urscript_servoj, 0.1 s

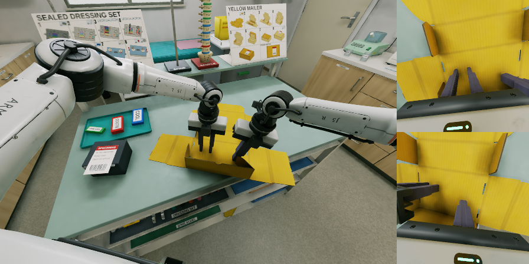R joints 88 26 -101 86 -82 67 -123, 493 -55 28, -2 23 -97, 2 -97 -23, 0. L joints 98 12 -119 74 -74 67 -123, 521 66 15, 0 0 -100, 1 -100 0, 28. Torso joints 327. Base. Camera 146 17 498, 68 15 -71, 21 -98 0
servoj([1.5441, 0.4583, -1.7641, 1.5059, -1.4343, 1.1722, -2.1524]) # right
rq_move(255) # right
servoj([1.7174, 0.2059, -2.0795, 1.2970, -1.2831, 1.1610, -2.1401]) # left
rq_move(199) # left
set_torso([0.327])
set_base([0.000, 0.000, 0.0000])

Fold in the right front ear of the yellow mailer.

servoj([1.5880, 0.4408, -1.7299, 1.4354, -1.3979, 1.2323, -2.2040]) # right
rq_move(191) # right
servoj([1.6884, 0.1990, -2.0926, 1.2809, -1.2952, 1.1377, -2.1443]) # left
set_torso([0.326])
set_base([0.000, 0.000, -0.0003])
